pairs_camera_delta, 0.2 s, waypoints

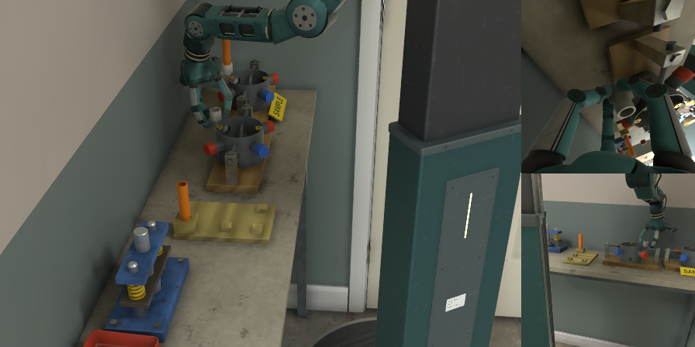R -119 -129 1672, 22 94 28, 58 10 -81, 16, tips 0 -2 150, 20 12 151, -20 11 151. Base. Camera 812, -3 -86 -51

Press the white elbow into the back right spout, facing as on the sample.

position x=+0 y=-9 z=-7 rotation rx=+0.1 ry=-0.2 rz=+0.3 grip=+1 thumb thumb_x=+0 thumb_y=-1 thumb_z=+0 index index_x=+1 index_y=+1 index_z=+0 middle middle_x=-1 middle_y=+1 middle_z=+0 | base forward=+0 left=+0 turn_left=+0.0
